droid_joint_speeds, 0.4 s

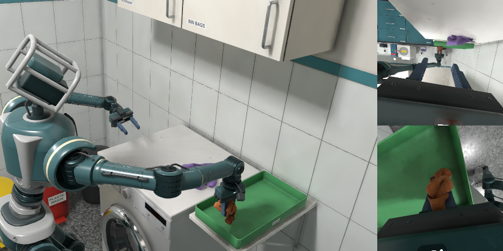R joints 98 59 -111 63 -80 79 -78, 523 -489 912, 0 0 -100, -99 17 0, 20. L joints 78 56 -91 83 -19 59 -102, 508 153 989, 1 -95 -30, 99 -3 15, 59. Torso joints 380. Base. Camera -374 -1211 1854, 60 66 -46, 76 -65 6

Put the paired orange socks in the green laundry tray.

[-0.16, -0.03, 0.00, -0.05, 0.01, -0.16, -0.04, 0.90, -0.26, 0.16, 0.11, 0.15, 0.36, -0.27, 0.02, 0.47, 0.000, 0.000, 0.000, 0.000]
